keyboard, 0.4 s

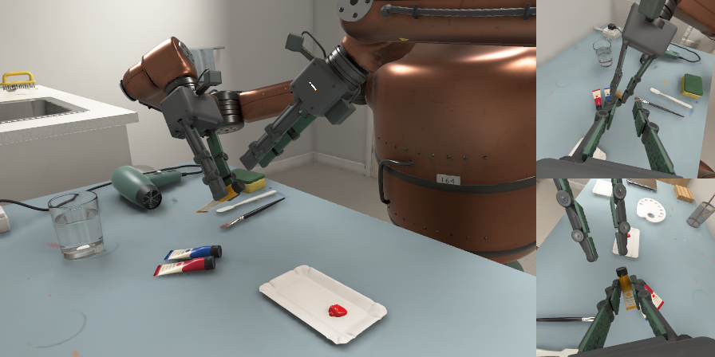R -85 237 651, 37 75 -55, -49 -35 -80, 22. L -20 183 645, -67 71 23, 49 19 85, 34. Camera 348, -1 33 95, 100 4 0

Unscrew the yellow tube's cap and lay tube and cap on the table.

R> d3 r4 w13 k2 e2 l4 x4
